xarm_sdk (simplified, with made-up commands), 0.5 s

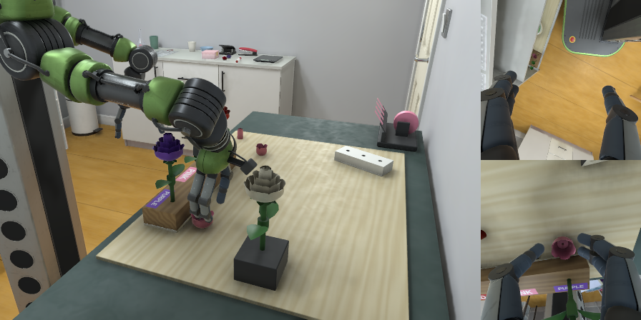R 419 -289 903, -8 4 -100, -43 -90 0, 51, tips 0 -35 146, 12 33 147, -12 34 147. L 141 220 868, 15 0 -99, -99 0 -15, 126, tips 0 75 145, 12 -74 147, -12 -74 147. Base. Camera 481 -948 1308, -1 91 -42, 100 1 0
right.set_servo_cartesian([418.5, -288.6, 903.0, -180.0, 5.2, -25.2])
right.set_gripper_position(345)
right.move_thumb(0.0, -34.7, 145.6)
right.move_index(11.5, 33.4, 146.8)
right.move_middle(-11.5, 33.5, 146.7)
left.set_servo_cartesian([141.0, 220.3, 868.4, -171.3, 0.2, -89.9])
left.set_gripper_position(850)
left.move_thumb(0.0, 75.2, 145.4)
left.move_index(11.5, -74.1, 146.5)
left.move_middle(-11.5, -74.1, 146.5)
base.move(0.0, 0.0, 0.0)

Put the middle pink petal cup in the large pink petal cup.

right.set_servo_cartesian([398.1, -279.5, 879.0, -180.2, 13.8, -25.3])
right.set_gripper_position(331)
right.move_thumb(0.0, -32.8, 145.6)
right.move_index(11.5, 31.5, 146.8)
right.move_middle(-11.5, 31.6, 146.7)
base.move(0.0, -0.1, 0.0)
